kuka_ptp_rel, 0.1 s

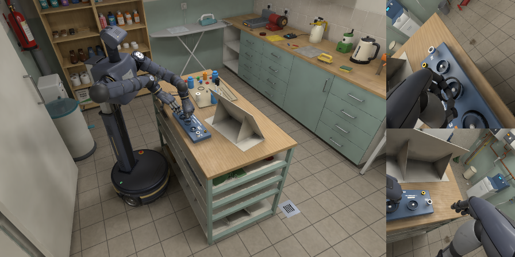R joints 129 48 -119 130 72 -68 85, 470 -161 1105, 0 0 -100, 100 0 0, 96, tips 15 -12 123, 21 106 124, 4 106 125, -13 107 122, -28 104 102. L joints 50 21 -56 102 47 -87 13, 500 23 923, -11 17 -98, -66 73 20, 0, tips 17 -38 107, 20 -52 108, 7 -44 65, -10 -42 58, -21 -41 52. Torso joints 730. Base. Camera 994 -1260 1930, -26 73 -63, 96 29 -5

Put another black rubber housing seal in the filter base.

L: PTP_REL {A1 -0.31, A2 -0.01, A3 0.04, A4 -0.52, A5 0.04, A6 0.61, A7 -0.33}
L: GRIP(0.4)
